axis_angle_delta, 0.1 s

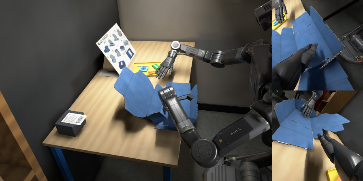R 550 -346 822, 7 25 -97, 31 91 26, 29, tips 56 104 74, 26 143 97, 4 153 102, -18 146 97, -40 123 85. L 434 111 826, -16 30 -94, -11 94 32, 30, tips 55 -104 74, 27 -144 96, 4 -154 101, -18 -145 97, -40 -123 85. Base. Camera 328 971 1649, 27 -78 -57, -96 -27 -9

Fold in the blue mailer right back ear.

right position: 3.3 2.7 -2.0; rotation: -0.76 -0.64 -0.14 0.6; gripper: 2.9; thumb: 0.1 -0.1 0.0; index: 0.0 0.0 0.0; middle: 0.0 0.0 0.0; ring: 0.0 0.1 -0.1; little: 0.0 0.0 0.0
left position: -0.2 0.4 -0.7; rotation: 0.93 0.37 0.01 3.3; gripper: 1.5; thumb: 0.0 0.0 0.0; index: 0.0 0.1 0.0; middle: -0.2 1.2 1.2; ring: 0.0 0.0 0.0; little: 0.0 0.0 0.0
base: 0.0 0.0 0.0
